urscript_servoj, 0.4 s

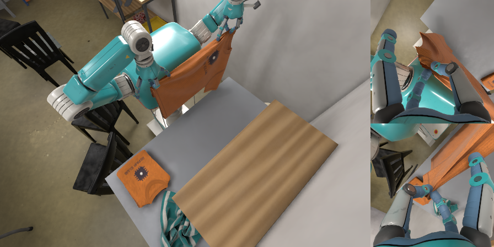R joints 142 68 -73 107 147 -109 82, 252 -175 395, 0 -1 -100, 100 1 0, 0, tips 0 -8 122, 76 0 122, 0 4 119, -76 0 122. L joints 145 83 -79 111 -33 114 73, 249 259 396, 0 -1 -100, 100 2 0, 2, tips 0 6 123, 76 0 122, 0 -10 123, -76 0 122. Torso joints 324. Base. Camera 680 -334 949, -36 23 -90, 65 75 -7
servoj([2.4746, 1.1862, -1.2697, 1.8741, 2.5596, -1.8970, 1.4281]) # right
rq_move(255) # right
set_thumb([0.000, -0.008, 0.122]) # right
set_index([0.076, 0.000, 0.122]) # right
set_middle([0.000, 0.004, 0.119]) # right
set_ring([-0.076, 0.000, 0.122]) # right
servoj([2.5283, 1.4537, -1.3819, 1.9358, -0.5810, 1.9826, 1.2694]) # left
rq_move(250) # left
set_thumb([0.000, 0.006, 0.123]) # left
set_index([0.076, 0.000, 0.122]) # left
set_middle([0.000, -0.010, 0.123]) # left
set_ring([-0.076, 0.000, 0.122]) # left
set_torso([0.324])
set_base([0.000, 0.000, 0.0000])

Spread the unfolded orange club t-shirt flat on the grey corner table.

servoj([2.4411, 1.2388, -1.3016, 2.0650, 2.5400, -1.7562, 1.4612]) # right
set_thumb([0.000, 0.017, 0.102]) # right
set_index([0.076, 0.000, 0.121]) # right
set_middle([0.000, -0.025, 0.092]) # right
servoj([2.4715, 1.5308, -1.3854, 2.1339, -0.6025, 1.8570, 1.2969]) # left
rq_move(255) # left
set_thumb([0.000, -0.023, 0.099]) # left
set_middle([0.000, 0.027, 0.088]) # left
set_ring([-0.075, 0.000, 0.122]) # left
set_torso([0.323])
